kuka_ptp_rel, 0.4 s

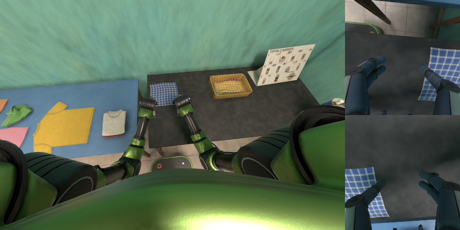R joints -19 0 105 -13 -67 -160, 512 -100 78, 0 0 -100, -100 1 0, 69, tips 0 -44 145, 12 43 147, -12 42 146. L joints -19 1 104 -13 -67 -160, 514 95 77, -1 0 -100, 100 -1 -1, 70, tips 0 44 146, 12 -43 147, -12 -43 146. Torso joints 683. Base. Camera 94 -7 867, 43 -5 -90, -11 -99 0

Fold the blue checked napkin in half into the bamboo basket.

R: PTP_REL {A1 2.13, A2 8.40, A3 -10.98, A4 1.17, A5 3.01, A6 -1.62}
R: GRIP(69.8)
L: PTP_REL {A1 2.54, A2 8.20, A3 -10.81, A4 1.45, A5 3.09, A6 -2.08}
L: GRIP(70.2)
